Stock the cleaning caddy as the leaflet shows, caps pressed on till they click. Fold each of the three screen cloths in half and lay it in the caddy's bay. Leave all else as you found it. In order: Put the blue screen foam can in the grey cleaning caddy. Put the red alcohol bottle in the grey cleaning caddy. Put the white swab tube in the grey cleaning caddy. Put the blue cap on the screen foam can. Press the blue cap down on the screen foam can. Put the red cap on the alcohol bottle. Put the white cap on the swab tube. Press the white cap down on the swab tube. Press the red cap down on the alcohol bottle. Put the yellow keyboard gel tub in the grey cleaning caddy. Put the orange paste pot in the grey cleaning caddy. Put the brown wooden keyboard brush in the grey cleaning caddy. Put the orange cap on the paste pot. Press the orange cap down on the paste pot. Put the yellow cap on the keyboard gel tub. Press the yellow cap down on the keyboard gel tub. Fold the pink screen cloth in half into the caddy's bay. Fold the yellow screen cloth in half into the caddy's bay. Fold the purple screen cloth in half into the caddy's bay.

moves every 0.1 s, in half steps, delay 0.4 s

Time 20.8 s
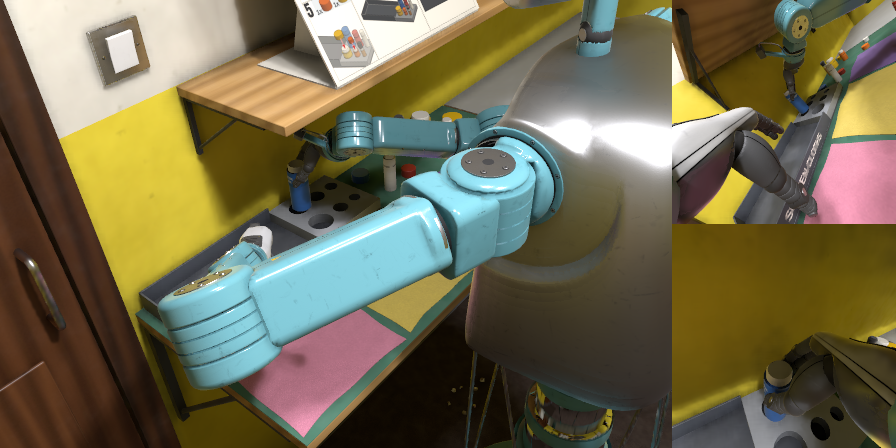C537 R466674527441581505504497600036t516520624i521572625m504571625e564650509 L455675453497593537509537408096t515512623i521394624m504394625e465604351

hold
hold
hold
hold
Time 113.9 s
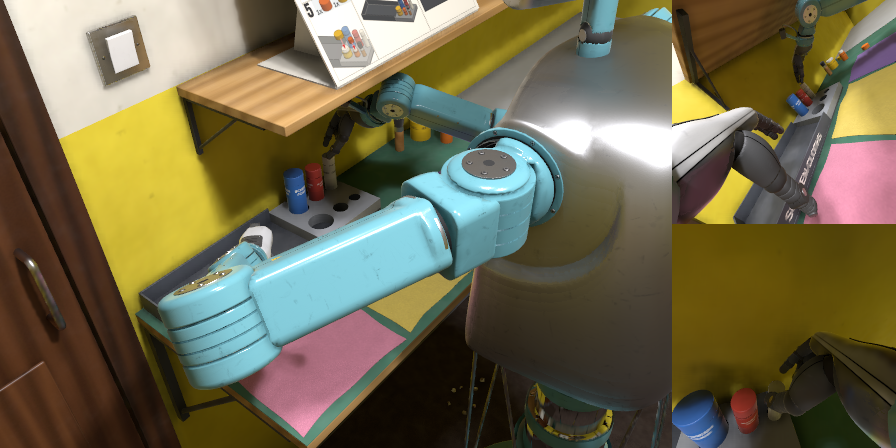C537 R482671548442581491483499599021t516522624i515573625m506544574e583657519 L455675453497593537509537408096t515512623i521394624m504394625e465604351

hold
Ri500496500
Rt499504500i499495500
hold
Rt500503500i500495500
Rt500503500i501495500
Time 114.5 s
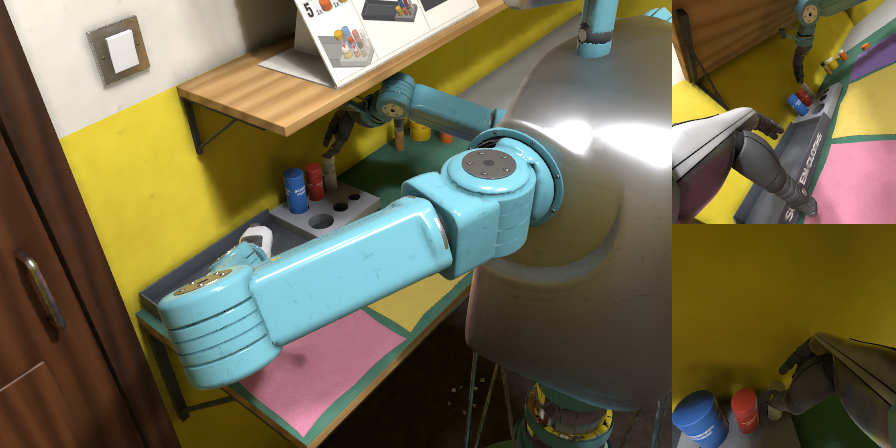C537 R482671548442581491483499599017t516525624i516570625m506544574e583657519 L455675453497593537509537408096t515512623i521394624m504394625e465604351

Rt500503500i501495500
Rt500503500i500495500
Rt500504500i500495500
Ri500495500
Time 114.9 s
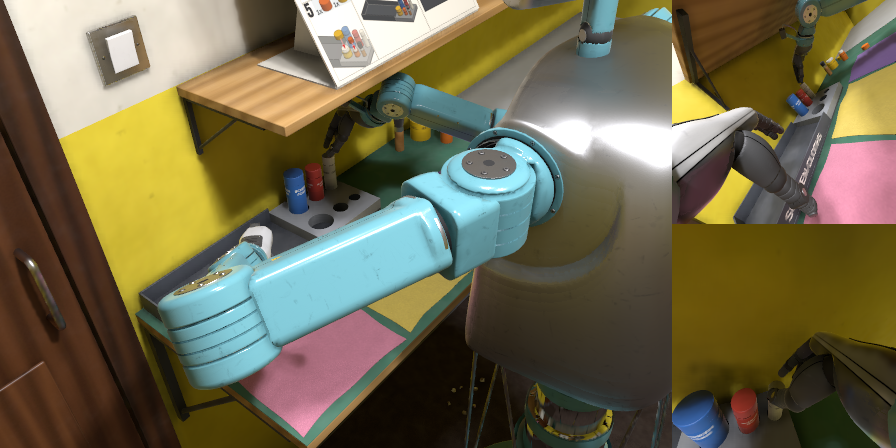C537 R482671548442581491483499599011t515528624i515565625m506544574e583657519 L455675453497593537509537408096t515512623i521394624m504394625e465604351

Rt500504500i501494500
Rt500504500i501494500
Rt500504500i501494500
Rt499504500
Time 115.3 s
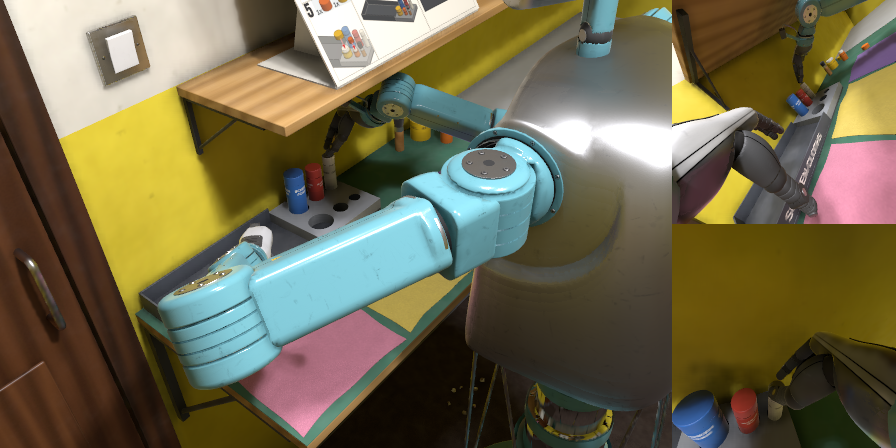C537 R482671548442581491483499599004t515532624i516559626m506544574e583657519 L455675453497593537509537408096t515512623i521394624m504394625e465604351

Rt499504500i500497499
Rt500504500
Rt500505500
Rt500503499i500497499
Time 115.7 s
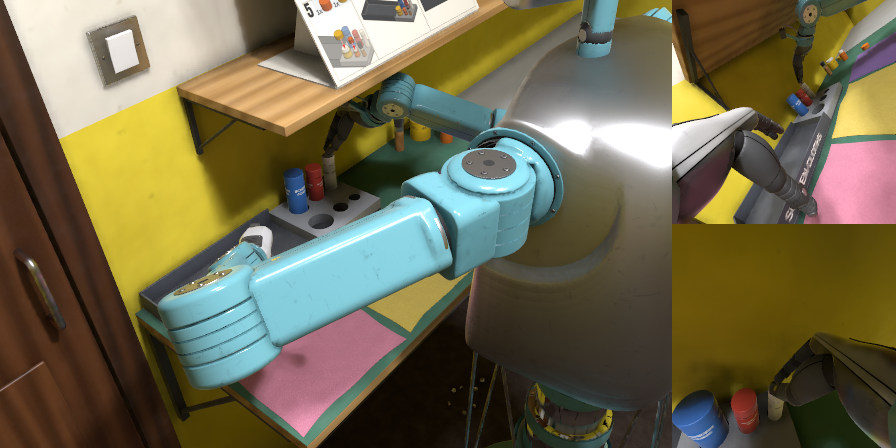C537 R482671548442581491483499599000t516537624i517553626m506544574e583657519 L455675453497593537509537408096t515512623i521394624m504394625e465604351

Rt501505498i501493498m500500497
Rt501503498i501494498
Rm500500497
R500502500m500500497
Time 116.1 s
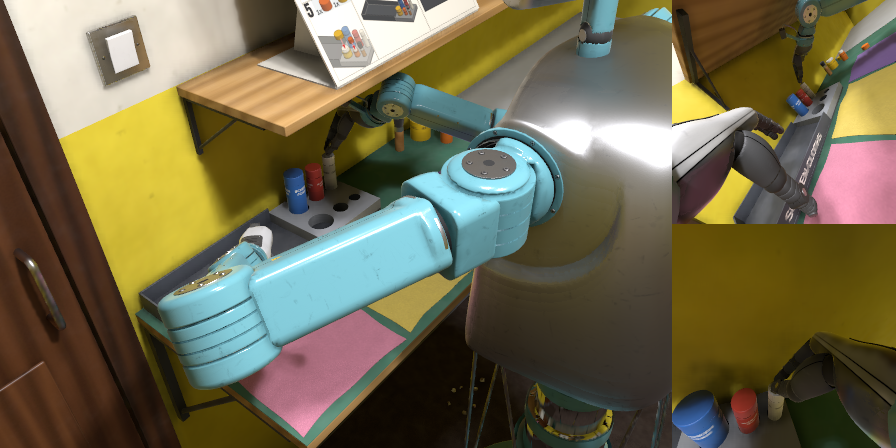C537 R482671548442581491483499599000t515540625i516552626m506544574e583657519 L455675453497593537509537408096t515512623i521394624m504394625e465604351

R500504500m500500497
R500508500
R500510500
R500510500
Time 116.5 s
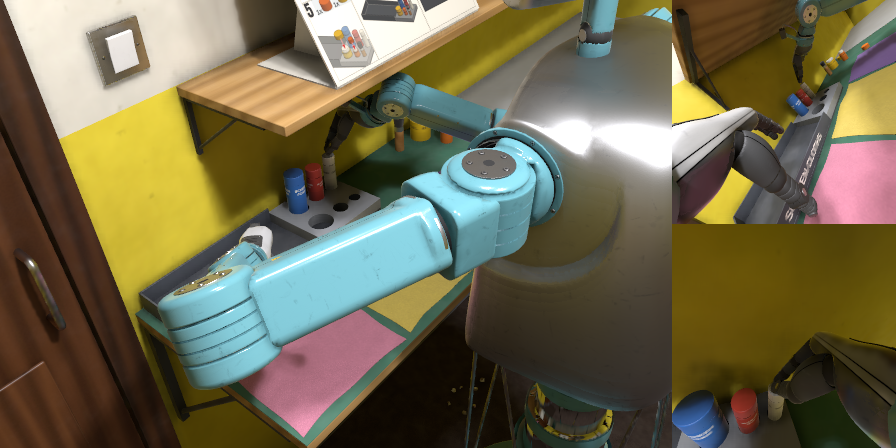C537 R482671548442581491483499599000t515539624i517550625m506544571e583657519 L455675453497593537509537408096t515512623i521394624m504394625e465604351

R500512500i501497499
R500514500t501515495i503485494
R500516500t502527487i505473486m500500499
R502518502t503533483i507468481m500500497
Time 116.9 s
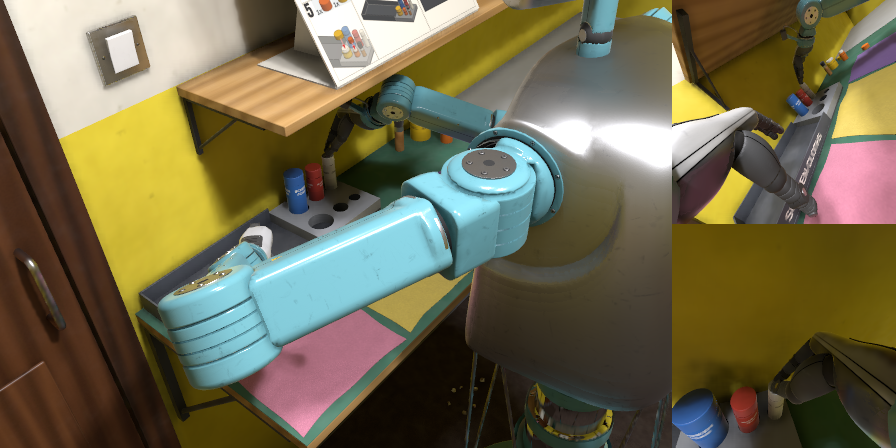C537 R482672548442581491483499599000t516539624i517550625m506544569e583658518 L455675453497593537509537408096t515512623i521394624m504394625e465604351

R502522502i507468481
Rm500500497
R500524502m501500497
hold
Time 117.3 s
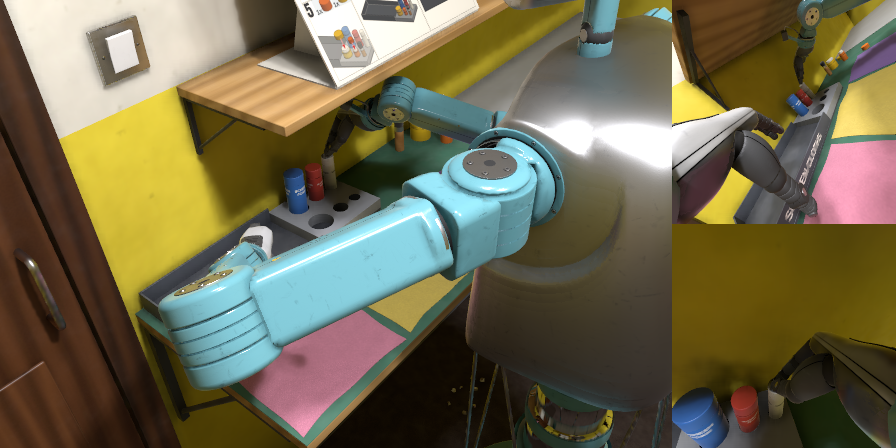C537 R482673548441580491483499599000t517541624i517549625m506544568e584658518 L456675453496593537509537408096t515512623i521394624m504394625e465604351

Rm500501498
hold
hold
R500518502
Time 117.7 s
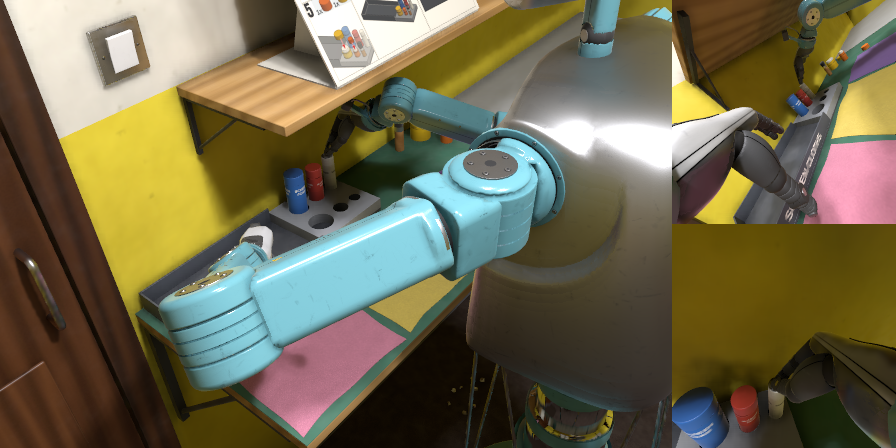C537 R482673548440580491483499599000t517541623i517549625m506544564e584658518 L456675453496593537509538408096t515512623i521394624m504394625e465604351

R500512502
R500504502
R498494500
R491490491e490490503
R482490482e487486507
R475494473e483484508
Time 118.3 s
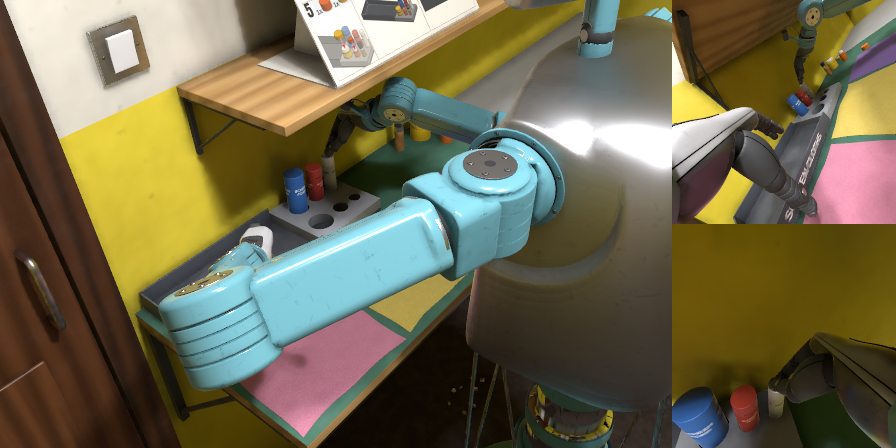C537 R482673548441580491483499599000t517541623i517549625m506545563e584658518 L456675453497593537509537408096t515512623i521394624m504394625e465604351

R472498469e476488499
R472502469e477494488
R477506472
R484508482t504528485i506471483m500501499
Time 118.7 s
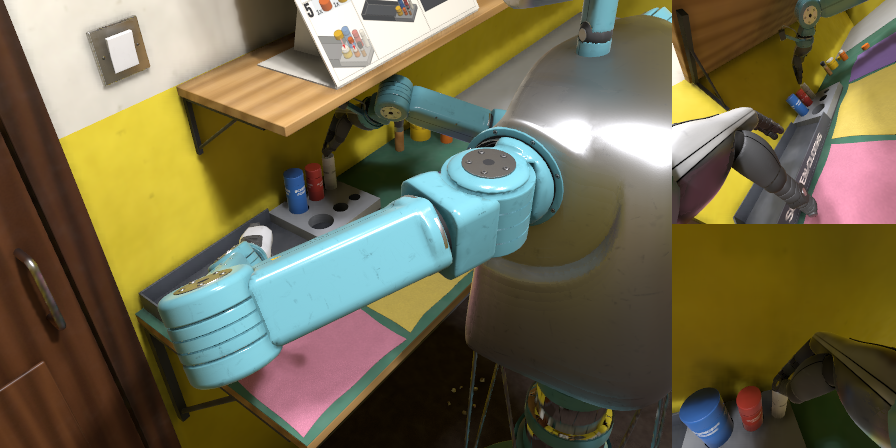C537 R480672546442581491483499599000t515542623i517549625m506545563e582656519 L455675453496593537509537408096t515512623i521394624m504394625e465603351

R493508493t503520490i505478489m500501497
Rt502512494i503486493
Rt501504498i502495498
Rt500499499i501500500m501500500
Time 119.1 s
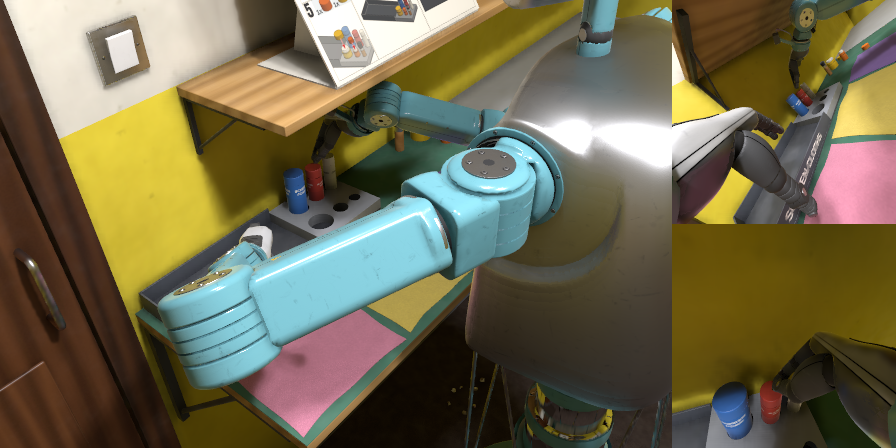C537 R475672540442581491483499599000t515542623i517549625m506545563e577655517 L455675453497593537509537408096t515512623i521394624m504394625e465604351

Ri501500500m500499503
Rm500499505
R500502500m500499506
R500504500t500507498i501494498m500499505
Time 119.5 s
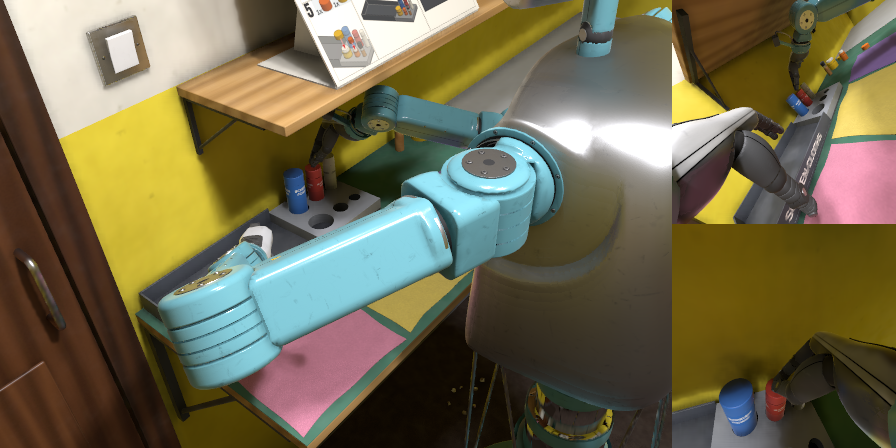C537 R474673539442581491483499599000t515540623i517550625m506546560e577655516 L455675453497593537509537408096t515512623i521394624m504394625e465604351

R500508500t499494501i499503501m500499510
R500510500t499497501
R500510500i499503501
R500514500t499498501i500501500
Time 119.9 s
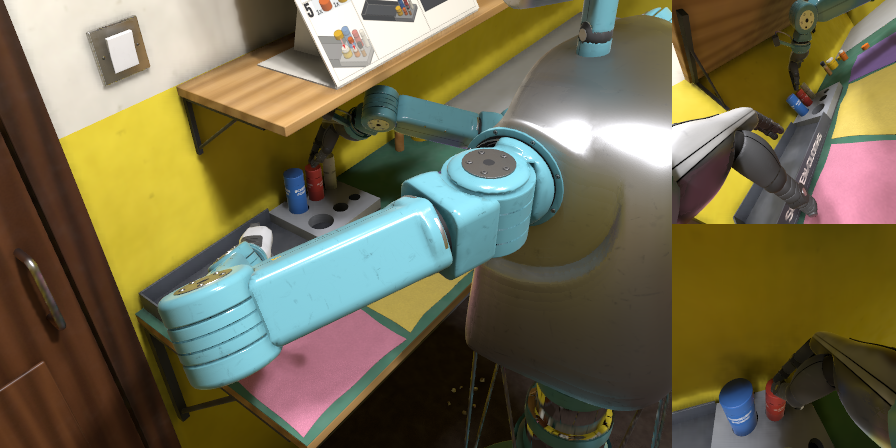C537 R474673539442581491483499599000t515538623i518551625m506545564e577655516 L455675453497593537509537408096t515512623i521394624m504394625e465604351

R500518500t499498501
R502520500t499499501i500499500
R502524500
R500526500t499496501i500498500
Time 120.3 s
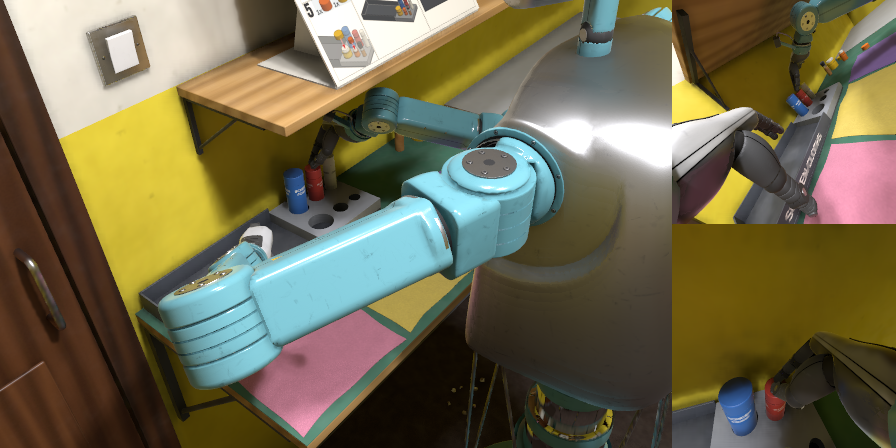C537 R474674539441581491483499599000t515538623i517553626m506544574e577655516 L456675453497593537509537408096t515512623i521394624m504394625e465604351

Rt500509497i502485494m500500498
Rt501522490i504473486m500500497
Rt502531485i506467480
Rt501532485m500500497
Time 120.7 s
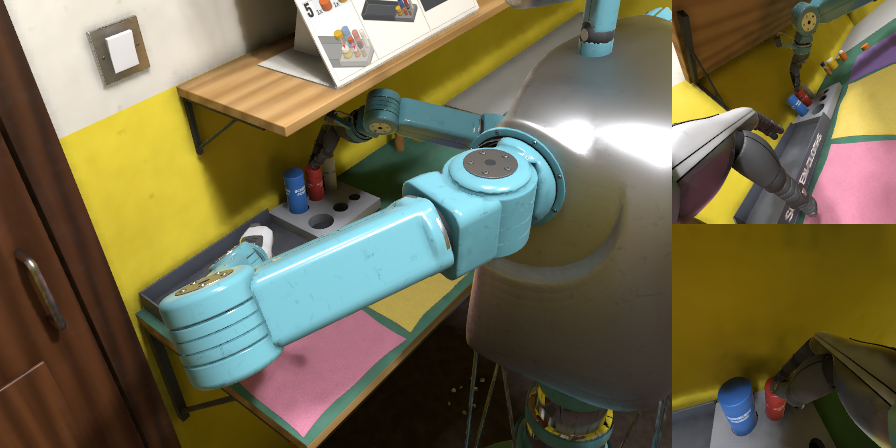C537 R474674539441580491483499599000t516539623i517553626m506544574e577656516 L456675453496593537509537408096t515512623i521394624m504394625e465604351

Rm500500497
Rm500500497
R502518500m500500497
R502512500m500500497
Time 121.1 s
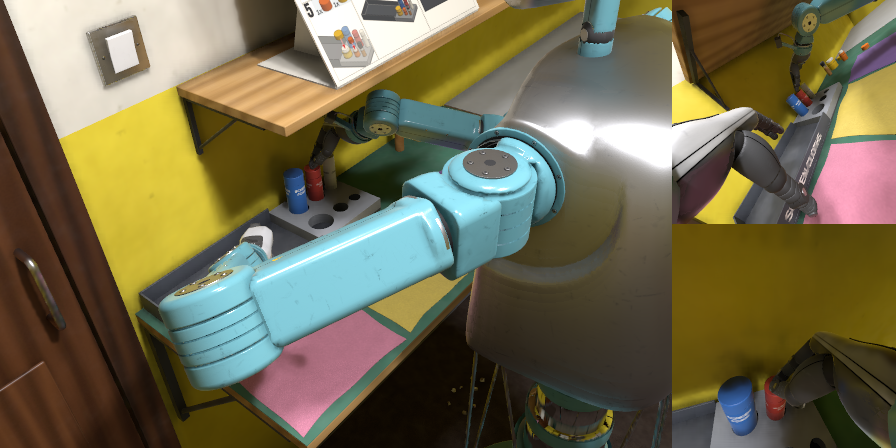C537 R474674539440580491483499599000t519539623i518547624m506544572e577656516 L456675453496593537509537408096t515512623i521394624m504394625e465604351

R500502500m500500497
R500492500m500500497
R500486500m500500497
R500482500i507469481
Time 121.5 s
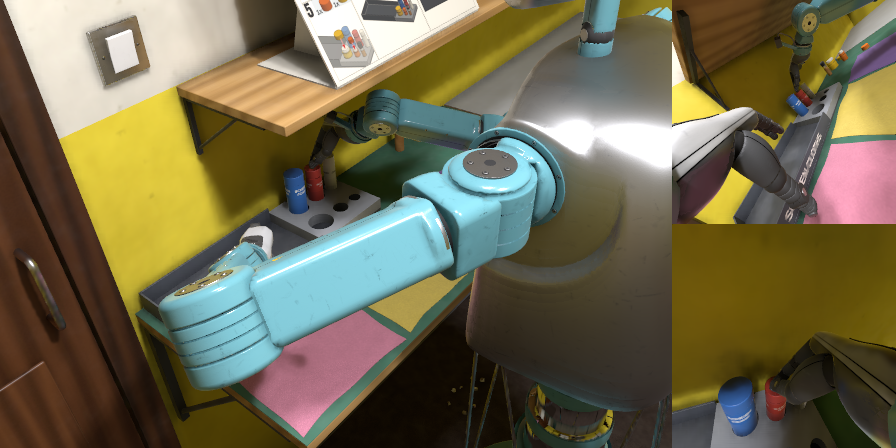C537 R474674539441580491483499599000t518540623i517548625m506544568e577656516 L456675453496593537509537408096t515512623i521394624m504394625e465604351

Rm500501498
hold
R500500502
hold
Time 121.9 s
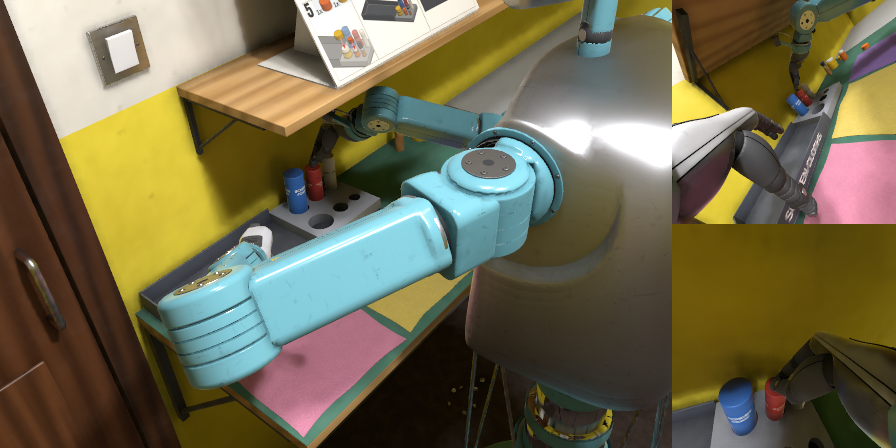C537 R474673539442581491483499599000t518541623i517549625m506544565e577655516 L455675453497593537509537408096t515512623i521394624m504394625e465604351

hold
Rt501523489i505475486m500501498
Rt500515493i504483491m500501497
R500504500t499507497i502491496
R498506500t498498499i501499499m500501498
R498510500t498497500i501500500m500499502
R498512500m500499504
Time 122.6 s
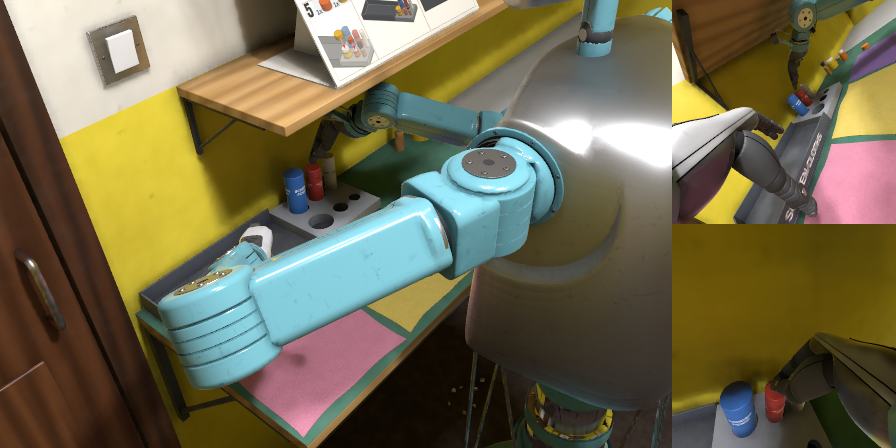C537 R474671539442581491483499599000t518541623i517549625m506545562e576655516 L455675453497593537509537408096t515512623i521394624m504394625e465604351

R500514500i500499500m500498506
R500512500t500505498i501493498m500499505
R500510500t501518492i503481491
R500514500t503528485i506470482m500500501
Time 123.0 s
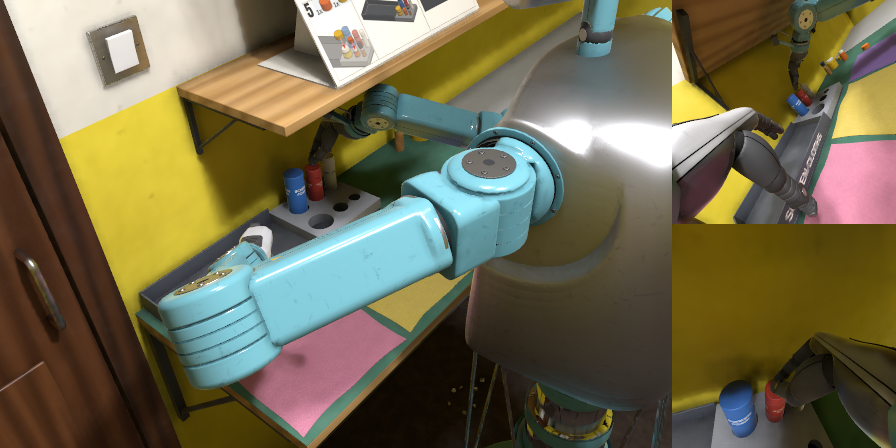C537 R474672539442581491483499599000t516538623i518551625m506546560e576655516 L455675453497593537509537408096t515512623i521394624m504394625e465604351

R500516502t503528485i506470481m500500498
R502520500t503528486
R502524500m500500497
R502526500t499495502i500504501m500499509
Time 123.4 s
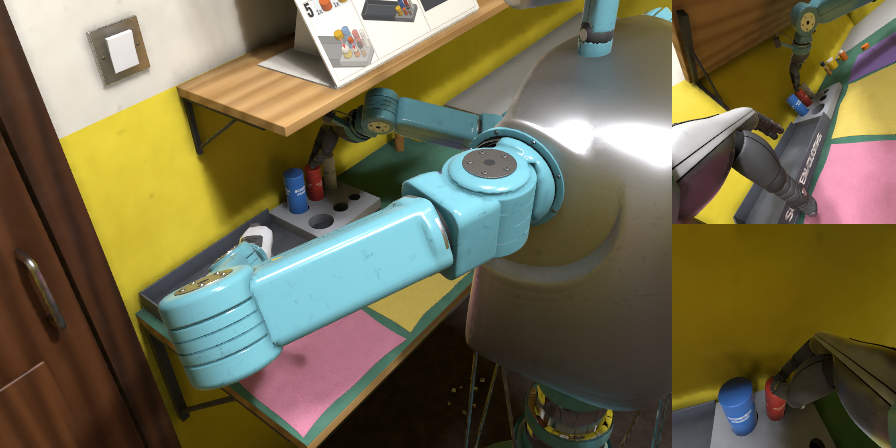C537 R474674539442581491483499599000t517539622i518549625m506544566e577656516 L456675453497593537509537408096t515512623i521394624m504394625e465604351

R502530500t499499502
hold
R502530502t498500502i499502501
Rt497500502i499500501
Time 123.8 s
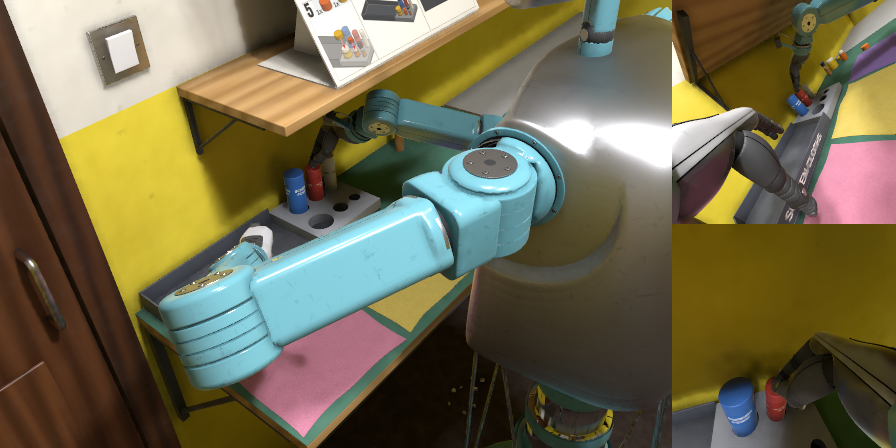C537 R473674539440580491483498599000t516541622i517548624m506544564e577656515 L456675453496593537509537408096t515512623i521394624m504394625e465604351

Rt497500501
Rt498502501
Rt498504498i501492497
R500528502t499518493i503479491m500500498
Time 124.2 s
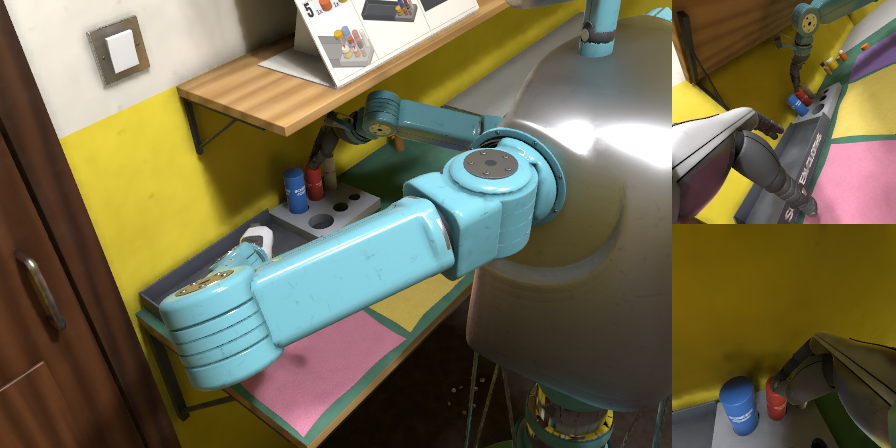C537 R473674538440580491483498599000t518541623i518551625m506543574e577656515 L456675453496593537509538408096t515512623i521394624m504394625e465604351

R500524502t500529485i506469483m500500497
R500516502t499522491i504479490m500500497e500498504
R500506502i503479490m500500497e499496506
R500498500t500533483i506469481m500500497e496494504
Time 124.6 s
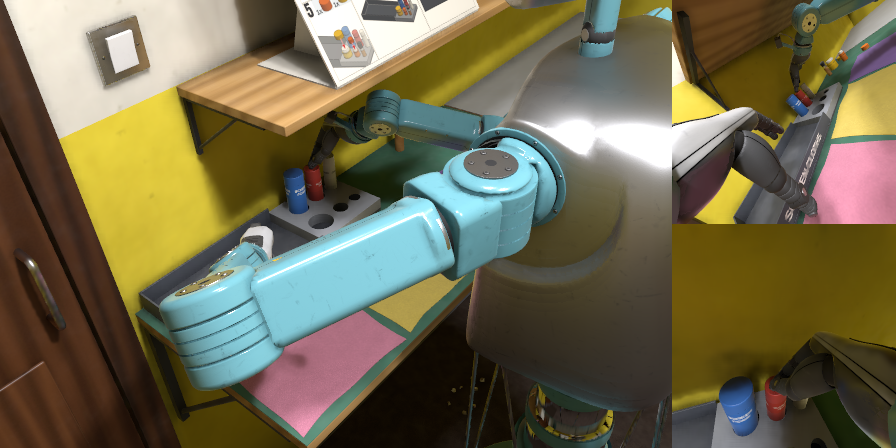C537 R474674539440580491483499599000t519541624i517551625m506543574e577656515 L456675453496593537509538408096t515512623i521394624m504394625e465604351

R500488500t501534482m500500497
R500482498i507468480m500500497
R500482498i507467480m500500497
R500490500m500500497
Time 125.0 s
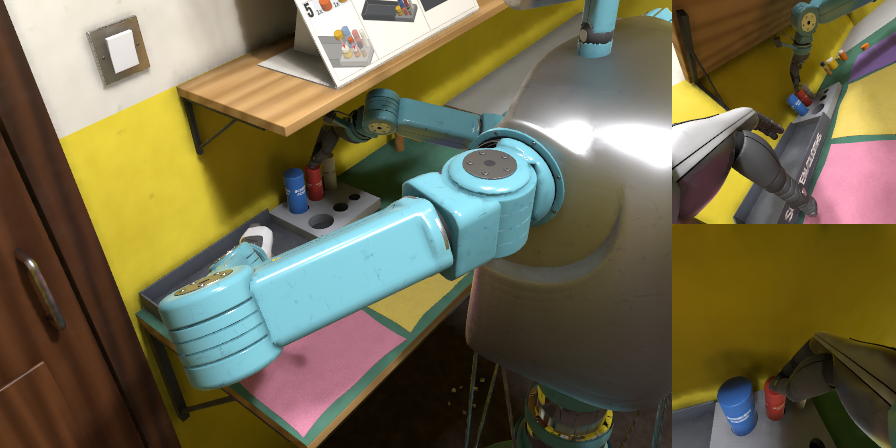C537 R474674539441581491483499599000t519541624i517549625m506543570e577656516 L456675453497593537509537408096t515512623i521394624m504394625e465604351

R500496502m500500497
hold
Rm500501498
Rt501529485i506470483m500501498
